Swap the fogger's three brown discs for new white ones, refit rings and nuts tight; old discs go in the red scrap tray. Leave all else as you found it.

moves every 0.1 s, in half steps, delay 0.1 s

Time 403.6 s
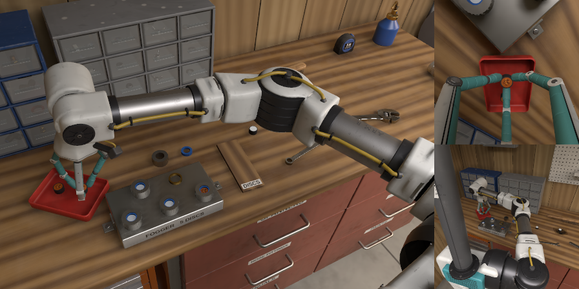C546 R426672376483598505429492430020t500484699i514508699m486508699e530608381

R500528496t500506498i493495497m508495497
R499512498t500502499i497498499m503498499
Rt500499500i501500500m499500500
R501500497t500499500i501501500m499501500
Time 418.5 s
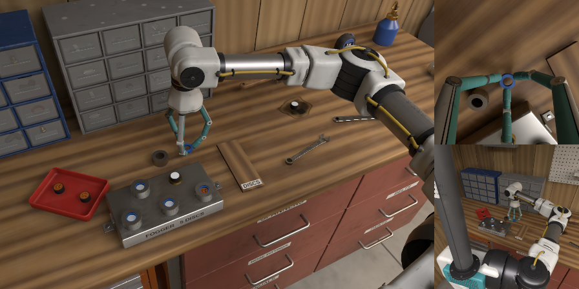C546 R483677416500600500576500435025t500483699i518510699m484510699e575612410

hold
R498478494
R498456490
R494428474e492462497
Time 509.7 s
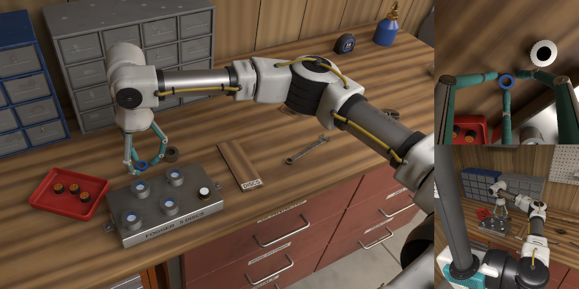C546 R455681402500600500569500428039t500474699i522513699m478513700e548611397

Rt500502500i498499500m503499500
Rt500505500i496498500m504497500
Rm504497500
Rt500505500i496498500m504497500
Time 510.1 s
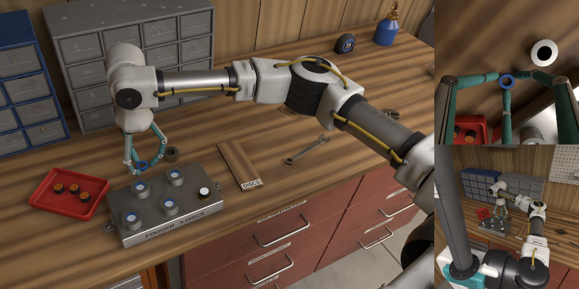C546 R455681402500600500569500428032t500478699i520511699m481511699e547611397

Rt500504500i496498500m504498500
Rt500505500i496498500m504498500
Rt500502499i498499499m503499499
Rt500505498i492495497m508495497
Rt500507497i489493496m511493496
R501496497i490494497m510494497e500492500
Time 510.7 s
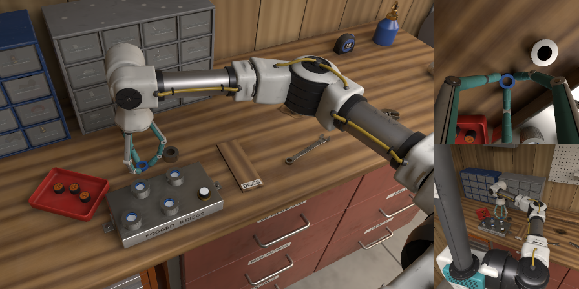C546 R455681402500600500569500428026t500482699i517510699m483510699e547611397

R501490497t500507498
R501480497
R499474496
R499478496
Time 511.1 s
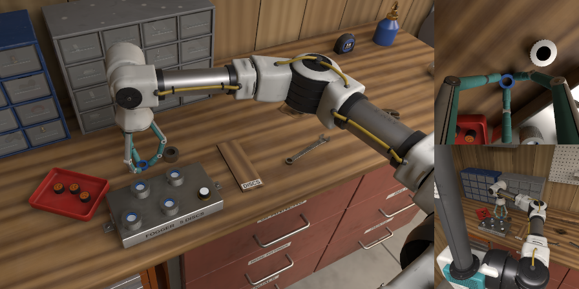C546 R455680402500600500569500428025t500482699i517510699m484509699e548610397

hold
hold
hold
R503476497500498500500
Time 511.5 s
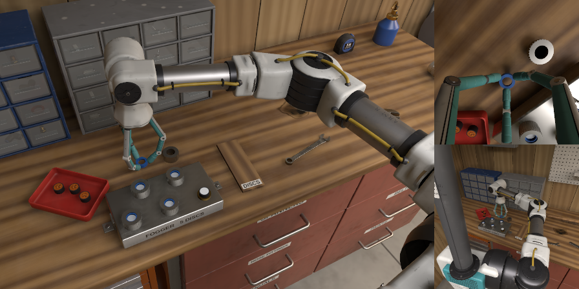C546 R455677402500600500569500428025t500482699i517510699m484509699e547608397

R508454493502496499500
R523426482
R543414466500496500500
R565428451500494500500e560468533
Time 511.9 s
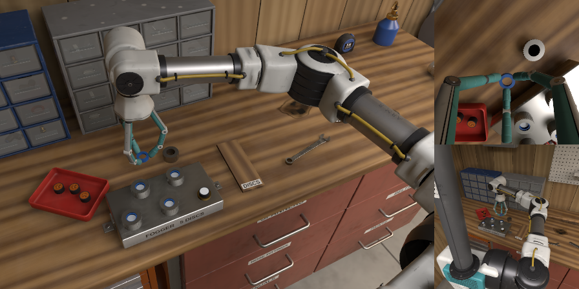C546 R457669401500600500570500429025t500482699i517510699m484509699e549606397

R582452440500494500500e573474538
R596478431499494498500
R603490424499494498500
R606498420
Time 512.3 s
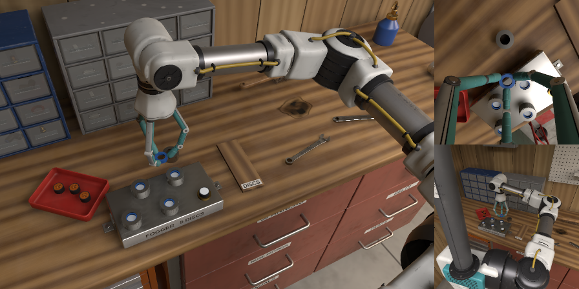C546 R472661391500600501573501432025t500482699i517510699m484509699e561600404

R607500422499494498500
R597506428e567502523
R581514439497496499500
R553524458
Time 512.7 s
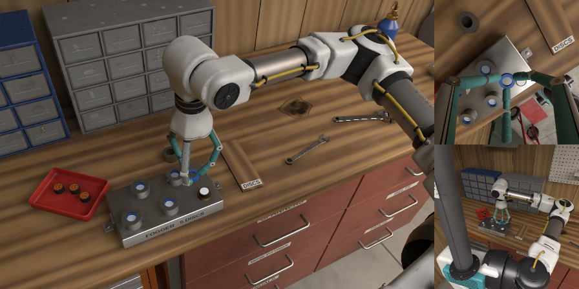C546 R490662378499600501575501434025t500482699i517510699m484509699e574601410

R527532477
R509528490
R500520496
R499514498
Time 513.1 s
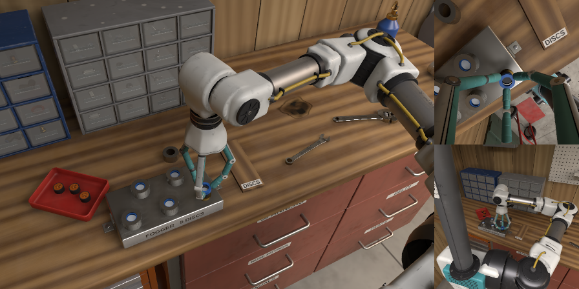C546 R495667374500600500575500434025t500482699i517510699m484509699e579603411

R499512498
R499508498
hold
hold
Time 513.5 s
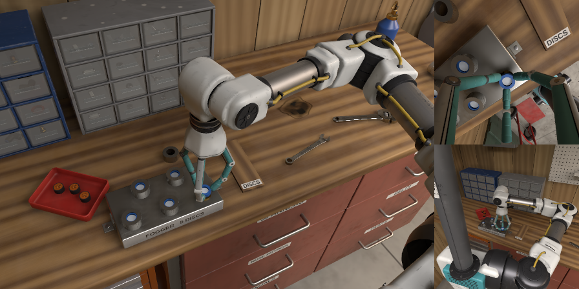C546 R495669374500600500575500434025t500482699i517510699m484509699e579605411

Rt500505499i493496498m508496498
Rt500502499i497499499m503499499
Rt500499500i501500500m499500500
Rt500499500i501501500m499501500
Rt500498500i502501500m498501500
Rt500498500i502501500m498501500
Rt500496500i503502500m496502500
Rt500496500
hold
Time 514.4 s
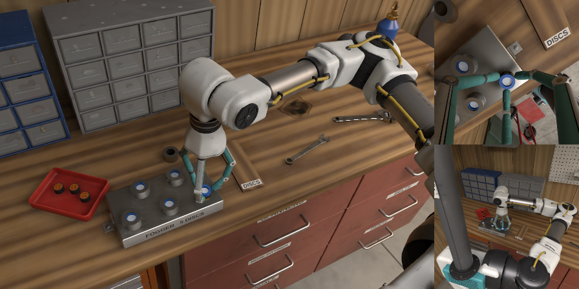C546 R495669374500600500575500434033t500478699i520512699m480511699e579605411

Rt500498500i501500500m499501500
Rt500499501
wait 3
R496480501t500497500i502501500m498501500
R490464513t500495500i504503500m496502500
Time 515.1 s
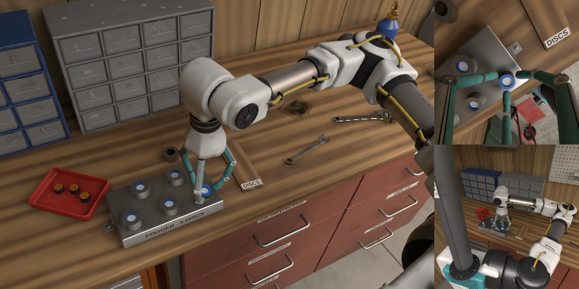C546 R495669374500600500575500434039t500474700i522513699m478513699e579605411

R474454538500498500500
R457458566i502501500
R443472591
R435486604e466496490
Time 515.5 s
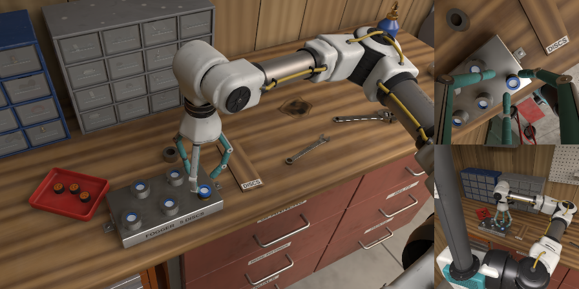C546 R492663380500600500576500435048t500470700i526515699m474515700e577602411

R433498609e461498487
R434504607503498501500
R442524595
R451544579
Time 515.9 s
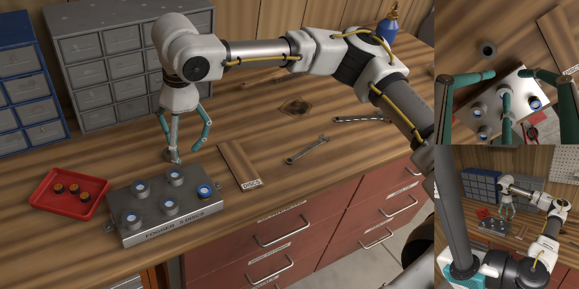C546 R480662399500600499576499435048t500470700i526515699m474515700e570602408

R469556553
R481550529
R493532509
hold
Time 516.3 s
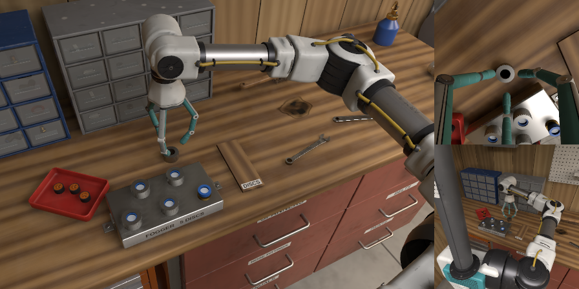C546 R473670411500600499577499436048t500469700i526515699m474515700e565606407

hold
hold
hold
R499512496
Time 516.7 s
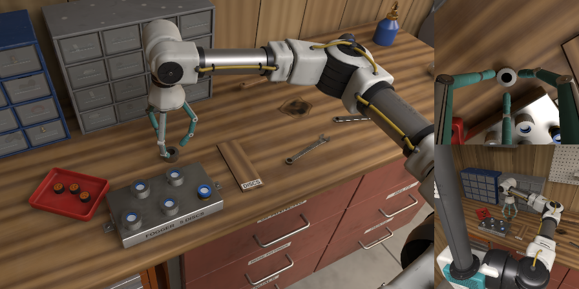C546 R473672411500600500577500436048t500469700i526515699m474515700e565608407

R499526496
R500536496
R501536497e498514501
R501526497
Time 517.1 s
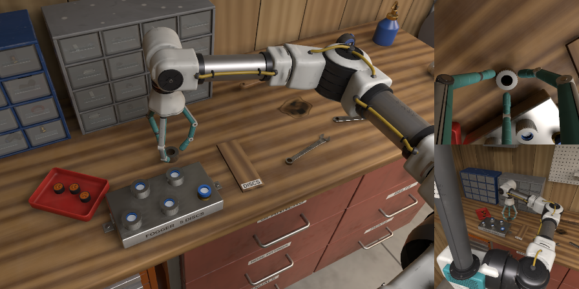C546 R473677411500600500577500436048t500469700i526515699m474515700e565610407

R499518496
R499510496
hold
hold
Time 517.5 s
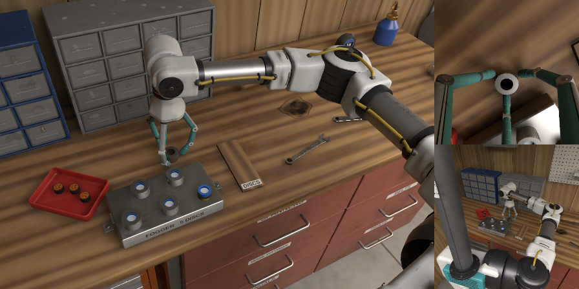C546 R473680411500600500577500436048t500469700i526515699m474515700e565611407

Rt500504500i498499500m502499500
Rt500506500i496498500m504498500
Rt500506500m504498500
Rt500506500i496498500m504498500
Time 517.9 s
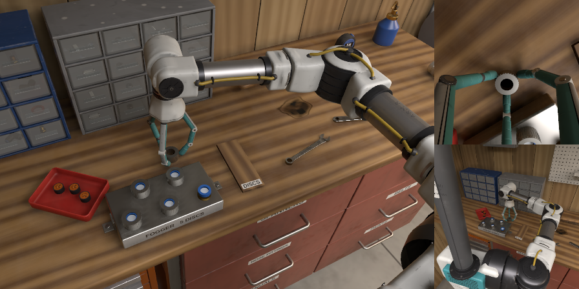C546 R473680411500600500577500436040t500474700i523514699m477513699e565611407

Rt500501500i496498500m504497500
Rt500504499i496498499m504497499
Rt500511496i488493496m513492496
Rt500518494i480488493m521488492
R501496497t500519494i478486492m523487491
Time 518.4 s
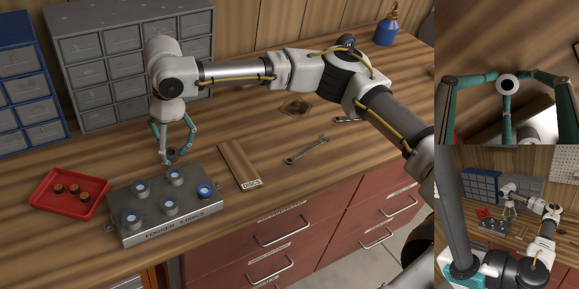C546 R473680411500600500577500436036t500477699i522513699m478513700e565611407

R501492497t500517495i478486492
R501486497i477487492m522486492
R499478498
R499474496
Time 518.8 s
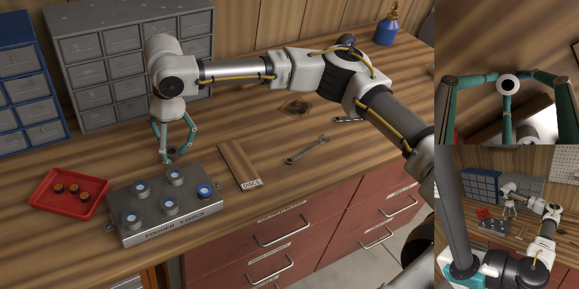C546 R473679411500600500577500436035t500478699i522513699m479513699e565611407

R499480496
hold
R501494497
hold
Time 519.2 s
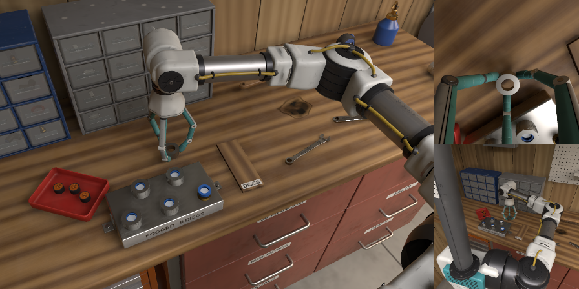C546 R473677411500600500577500436035t500478699i522513699m479513699e565609407

hold
hold
R500476494500486500500
R504452488500472500500
